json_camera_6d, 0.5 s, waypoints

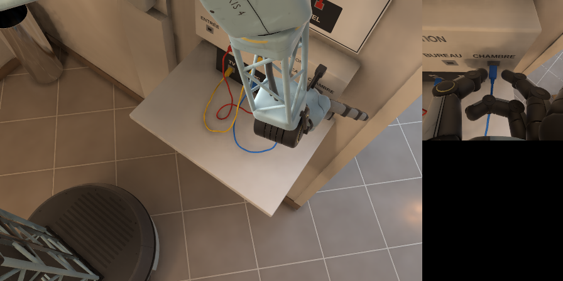R 257 -110 855, 46 -27 85, 78 57 -24, 24, tips 0 -21 176, 30 126 155, 0 27 178, -30 -26 120. Camera 1780, 2 -42 -91
{"arm": {"position": [0.257, -0.110, 0.855], "rotation": [0.421, -0.774, -0.472, 0.784, 0.573, -0.241], "gripper": 0.024, "thumb": [0.000, -0.021, 0.176], "index": [0.030, 0.126, 0.155], "middle": [0.000, 0.027, 0.178], "ring": [-0.030, -0.026, 0.120]}}

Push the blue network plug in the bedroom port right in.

{"arm": {"position": [0.250, -0.098, 0.854], "rotation": [0.410, -0.767, -0.493, 0.796, 0.565, -0.216], "gripper": 0.024, "thumb": [0.000, -0.021, 0.176], "index": [0.030, 0.126, 0.155], "middle": [0.000, 0.026, 0.178], "ring": [-0.030, -0.026, 0.120]}}
